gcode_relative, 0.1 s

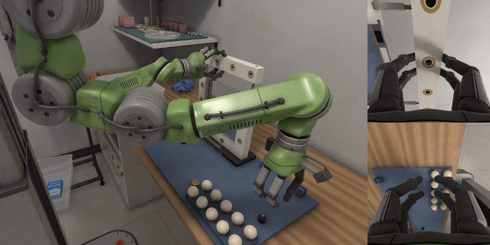R 434 -431 975, 0 0 -100, -100 -1 0, 22, tips 19 -19 147, 18 19 147, -18 19 147, -18 -19 146. L 626 41 1156, 100 0 0, 0 0 100, 43, tips 18 29 145, 18 -30 146, -18 -30 146, -18 29 145. Base. Camera 40 -646 1391, 46 74 -50, 86 -52 2

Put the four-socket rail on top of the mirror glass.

T1 G91 G1 X0.0 Y0.0 Z0.0 A0.0 B0.0 C0.0 S22.0
T2 G91 G1 X0.2 Y0.1 Z-2.8 A0.0 B0.0 C0.0 S27.7
